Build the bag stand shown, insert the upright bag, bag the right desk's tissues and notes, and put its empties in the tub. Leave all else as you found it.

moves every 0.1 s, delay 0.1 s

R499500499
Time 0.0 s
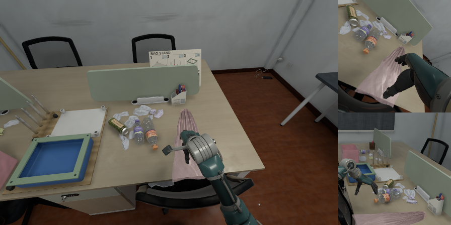C549 R515648325500600499489501599096t515488623i521606624m504606625r487607622l472604602e559638241 E494548

E510499
E534498
R499499499 E568496
E601494
E625492
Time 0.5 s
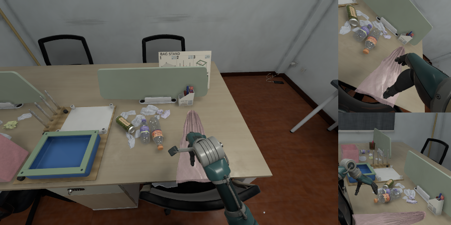C548 R530648321499600499504501600096t515488623i521606624m504606625r487607622l472604602e560639232 E502547

E634492
E625492
E599494
E562496
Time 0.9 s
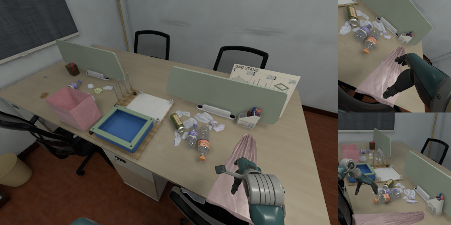C546 R572648293499600499554501584096t515488623i521606624m504606625r487607622l472604602e553639200 E532546

hold
hold
hold
hold
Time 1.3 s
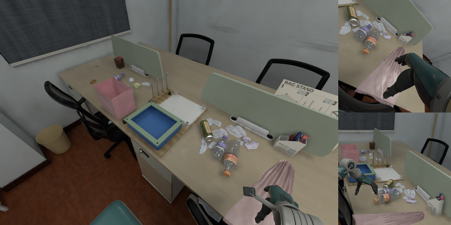C546 R581649281499600500566501575096t515488623i521606624m504606625r487607622l472604602e548640192 E541545

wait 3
R498498501
R498496505501498500500e506499502
R498492512503497499500e513498505
R498488518504495499500e520496508
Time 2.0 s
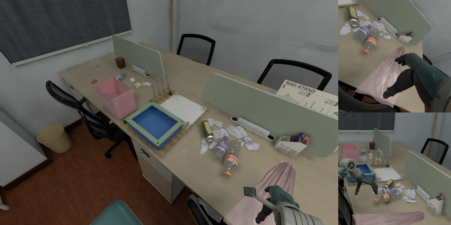C545 R581648281499600500566501575096t515488623i521606624m504606625r487607622l472604602e549640192 E542545

R497483523504494499500e525494512
R495479526505492499500e530491514
R495477528505491499500e535488516
R494475529505490499500e540484517
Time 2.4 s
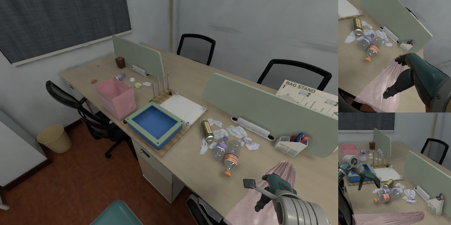C546 R580642290500600506559495581096t515488623i521606624m504606625r487607622l472604602e558637197 E542545

R494472529504489499500e543479519
R495472527503489499500e545474518
R496472524502490499500e546470517
R498472520501491499500e546465515
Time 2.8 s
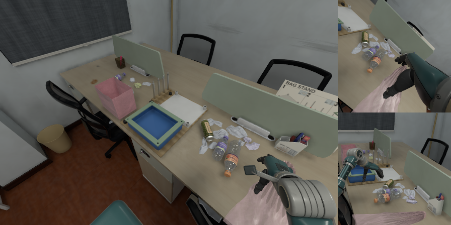C546 R579632302501599511546490588096t515488623i521606624m504606625r487607622l472604602e575629205 E542545

R501473516500492499500e545461513
R504474512499494499500e542457510
R507475508498496499500e539455508
R510476504497498499500e535453505
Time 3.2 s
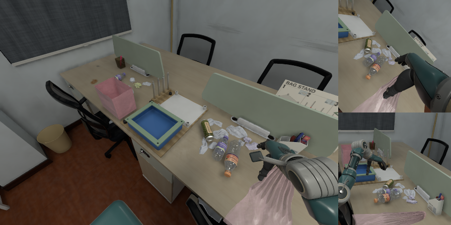C546 R580621308501599511536490593096t515488623i521606624m504606625r487607622l472604602e593614211 E542545

R512477501496499499500e530454501
R515478498496501500500e525454499
R516478496496503501500e522457495
R516480495497504501500e518460493
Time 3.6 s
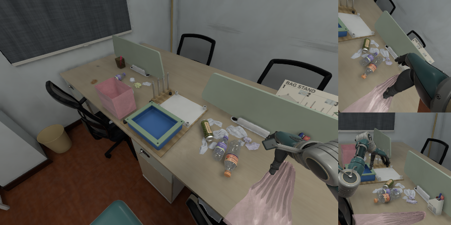C546 R585612309503600506535494594096t515488623i521606624m504606625r487607622l472604602e605595212 E542545

R515481494498504501500e514464492
R514483494498504501500e511469491
R512485494498504501500e508475492
R509487495498504501500e506480493
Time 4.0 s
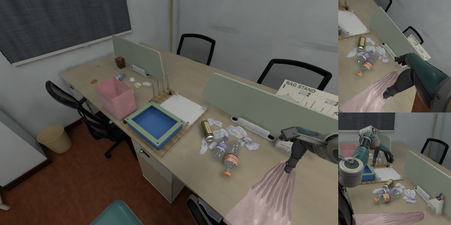C546 R592604307501600502540498591096t515488623i521606624m504606625r487607622l472604602e611580209 E542545

R506491496499503501500e503486496
R504494497e502491495
R501497498500501500500
hold
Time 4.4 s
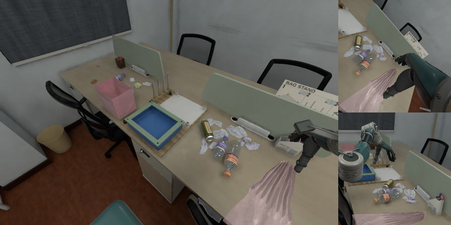C546 R595601305500600500544500590096t515488623i521606624m504606625r487607622l472604602e613574207 E542545

hold
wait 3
R496499500
hold
hold
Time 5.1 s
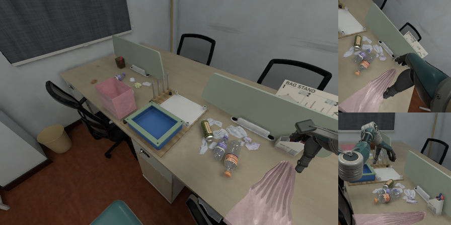C546 R595600305500600500545500589096t515488623i521606624m504606625r487607622l472604602e613573208 E542545

hold
B500502500
B503511500
B507526499
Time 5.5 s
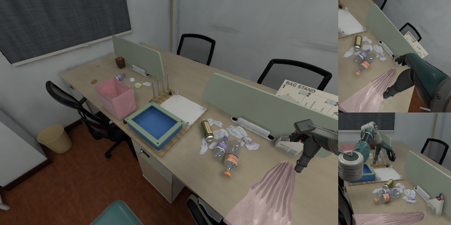C545 R595600305500600500545500589096t515488623i521606624m504606625r487607622l472604602e613573208 E542545

B511542499
B513553499
B515557500
B514554499
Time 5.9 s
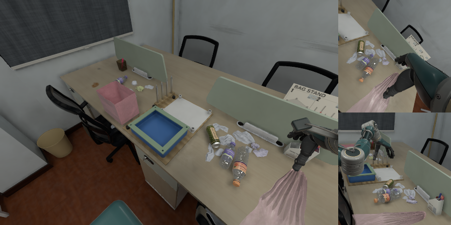C545 R594600306500600500545500590096t515488623i521606624m504606625r487607622l472604602e614574207 E542545

B512545499
B507530499
B503513500
B502505502
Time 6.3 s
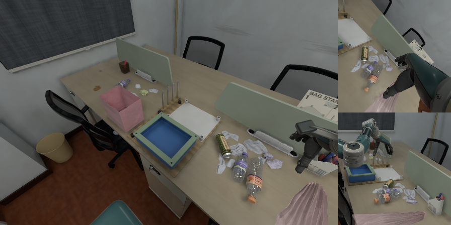C546 R596600304500600500545500589096t515488623i521606624m504606625r487607622l472604602e615573205 E542545

B504509506
B509520511
B513531517
B516541522
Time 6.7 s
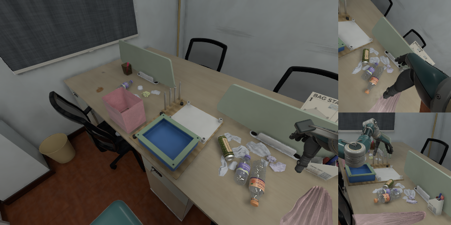C545 R595600306500600501545500589096t515488623i521606624m504606625r487607622l472604602e612574208 E541545

B519549526
B521555529
B523559532
B524563534
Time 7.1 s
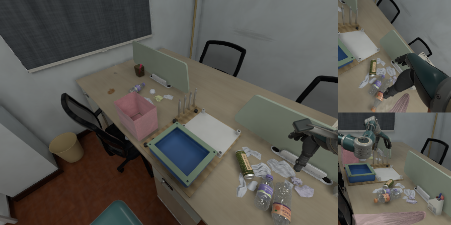C545 R595600305500600500545500589096t515488623i521606624m504606625r487607622l472604602e613573208 E542545

B526567536
B527569537
B527570538
B526569537
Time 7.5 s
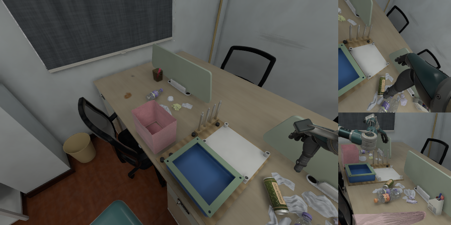C546 R595600305500600500545500589096t515488623i521606624m504606625r487607622l472604602e614573203 E542545

B525567536
B525563534
B523558532
B521553529
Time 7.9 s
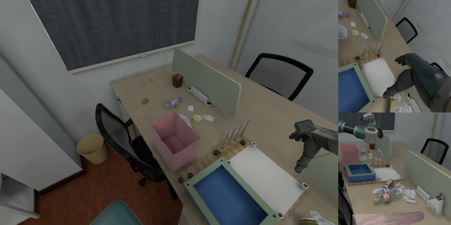C546 R595600304500600500545500589096t515488623i521606624m504606625r487607622l472604602e613573207 E542545

B518547525
B516539521
B513531517
B509522512
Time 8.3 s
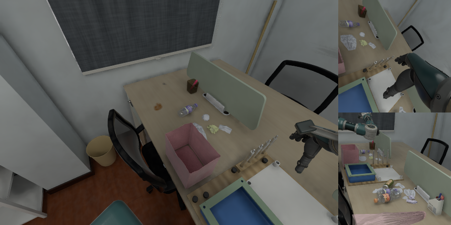C546 R595600304500600500545500589096t515488623i521606624m504606625r487607622l472604602e614573204 E542545

B505513507
hold
hold
hold
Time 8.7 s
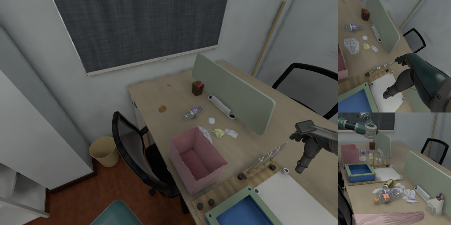C546 R595600304500600500545500589096t515488623i521606624m504606625r487607622l472604602e613573206 E542545

hold
hold
hold
hold
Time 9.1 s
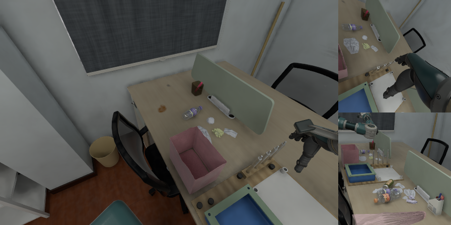C546 R595600305500600500545500589096t515488623i521606624m504606625r487607622l472604602e613573208 E542545

hold
hold
R498503500e500504499
R498511500e500512499
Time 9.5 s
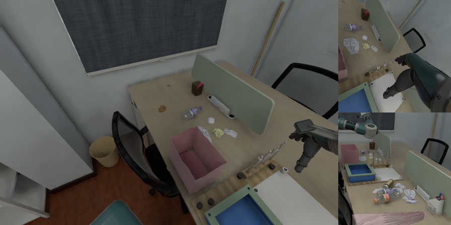C546 R595600305500600500545500589096t515488623i521606624m504606625r487607622l472604602e613573208 E542545

R498520500e500520499
R499526500e500525499
R499526500e500526499
R498524500e500525499
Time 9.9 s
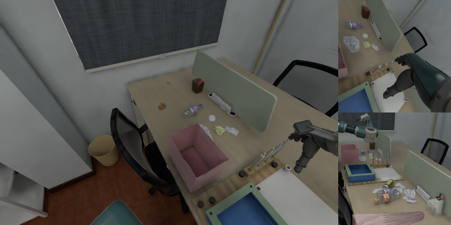C546 R595601305500600500545500589096t515488623i521606624m504606625r487607622l472604602e613572208 E542545

R498518500e500522500
R498510500
hold
hold
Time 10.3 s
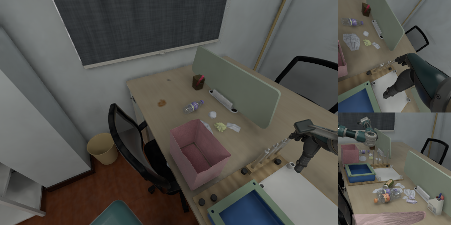C546 R595600305500600500545500589096t515488623i521606624m504606625r487607622l472604602e613574208 E542545

hold
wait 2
E490501
E467502
E433504
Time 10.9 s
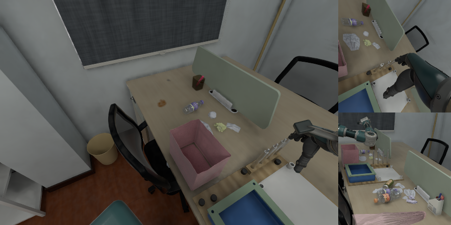C546 R595601305500600500544500590096t515488623i521606624m504606625r487607622l472604602e613574208 E541545

E399506
E370508
E352509
E347509
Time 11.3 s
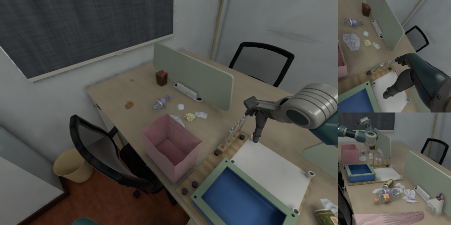C547 R564600333500600500512500599096t515488623i521606624m504606625r487607622l472604602e613574247 E522546

E355509
E376508
E407506
E444503
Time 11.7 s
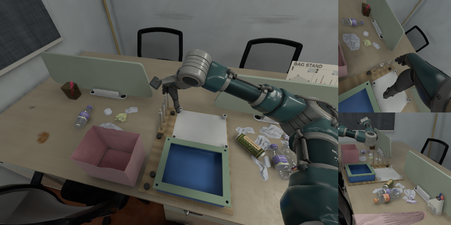C549 R493599352500600500453500588096t515488623i521606624m504606625r487607622l472604602e582573310 E487548

hold
hold
hold
hold
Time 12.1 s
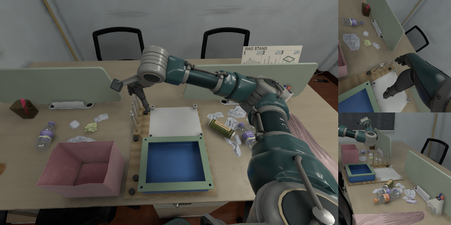C550 R469599349500600500437500578096t515488623i521606624m504606625r487607622l472604602e565572324 E476549

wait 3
Rr500498500
Ri501500500m501500500r500475500l501490505
Ri502500500m502500500r501445484l504460505
Rr502440459l507438484
Ri502500500r502461446l506448457
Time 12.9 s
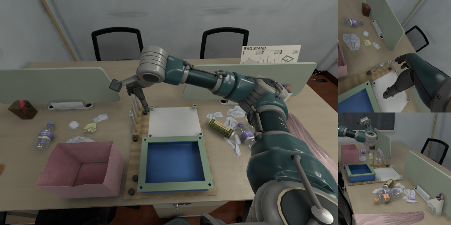C550 R469599349500600500437500578096t515488623i522605624m505606625r488579621l473590608e565572325 E476549

Rr502486465l503475456
Rl500497472
Rr500500498l500501491
R499500499500499500500t500503501i500494501m500497500r500501496l500501496
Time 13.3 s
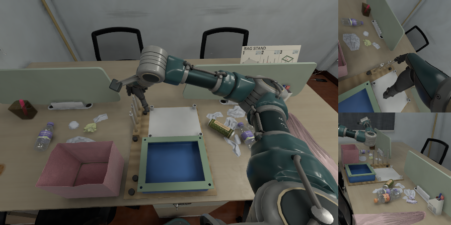C550 R469599349500600500437500578096t515488623i524605624m506606625r490539571l478539562e565572325 E476549

R497502501500496500500t500509501i500488501m500491500
R495505503500493500500t500511501i500486501m500488500
R492509506501488500500t500512500i500488500m500488500r500500499
R489511508501484500500t500511500i500489500m500488500
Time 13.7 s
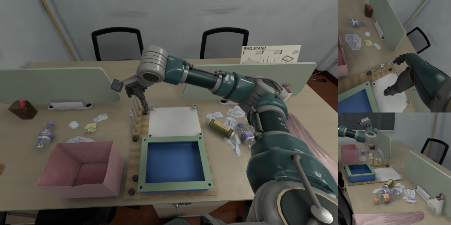C550 R468600350500600500433500575085t515496624i524594626m506598625r490540567l478539560e565573325 E476549

R487513509500482500500t500512500i500489500m500488500
R486514510500480500500t500514500i500489500m500488500
R487515511500480500500t500512500i500488500m500488500
R487514511501480500500t500511500i500495500m500488500
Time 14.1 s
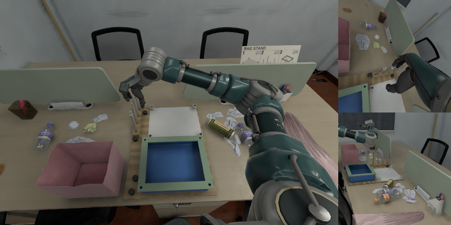C550 R463606354500600500417500556056t515510624i524580626m506583625r490540566l478539560e563575325 E476549

R487514511501480500500t500508500i500495500m500495500
R487514510501480500500t500502500m501495500
R488514510500481500500t500503500
R489512509500482500500t500503499i500497499m500497499r500500499
